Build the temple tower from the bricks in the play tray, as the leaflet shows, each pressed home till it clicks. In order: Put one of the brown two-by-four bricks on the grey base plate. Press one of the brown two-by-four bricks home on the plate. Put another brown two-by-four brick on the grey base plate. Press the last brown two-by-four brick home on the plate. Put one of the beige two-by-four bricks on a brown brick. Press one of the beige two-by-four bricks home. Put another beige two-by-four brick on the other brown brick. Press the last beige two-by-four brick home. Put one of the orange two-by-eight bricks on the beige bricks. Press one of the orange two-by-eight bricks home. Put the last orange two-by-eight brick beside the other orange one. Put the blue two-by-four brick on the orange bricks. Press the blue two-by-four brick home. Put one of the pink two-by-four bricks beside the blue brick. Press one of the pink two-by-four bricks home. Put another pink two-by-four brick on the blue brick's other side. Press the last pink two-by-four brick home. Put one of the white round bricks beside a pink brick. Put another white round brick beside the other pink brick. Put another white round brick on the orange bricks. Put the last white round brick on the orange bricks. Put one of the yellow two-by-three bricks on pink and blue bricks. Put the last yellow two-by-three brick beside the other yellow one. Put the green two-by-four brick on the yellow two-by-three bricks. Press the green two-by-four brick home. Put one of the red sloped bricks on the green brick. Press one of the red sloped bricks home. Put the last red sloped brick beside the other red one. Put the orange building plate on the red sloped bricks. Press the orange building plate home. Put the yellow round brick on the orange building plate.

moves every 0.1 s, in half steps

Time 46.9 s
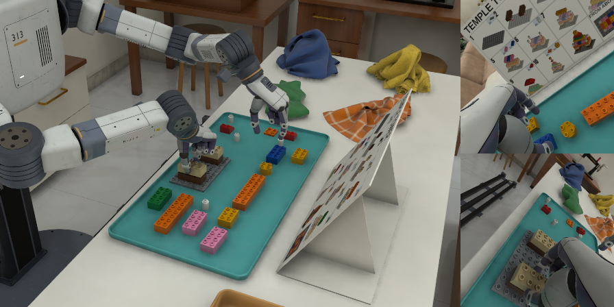C532 R475689533499600499541501591015t515525624i515565625m507545563r490543556l478542551e399643468 L522674549500600500409501542031t515484624i516422626m507456574r490460566l478461560e465650630

R506504499
R505504503
R501504504
R498506500
R498508499
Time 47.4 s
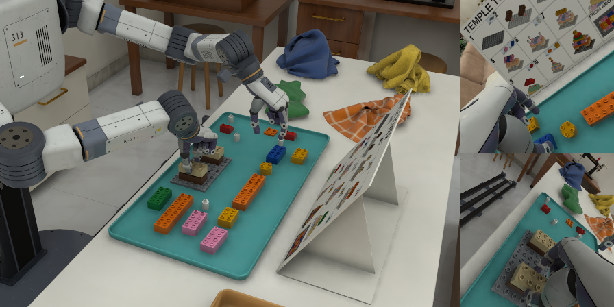C532 R476689534499600499541501591015t515525624i515565625m507545563r490543556l478542551e400643469 L522674548500600500409501542031t515484624i516422626m507456574r490460566l478461560e465650630

R497510497
R497512497
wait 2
R500508498t501512497i502488497
R500504498t500499500i500499500
R500500498t500498500i500502500
R500494498t500496500i500504500
R500478500t500490500i500511500m500500502r500499502l500499501
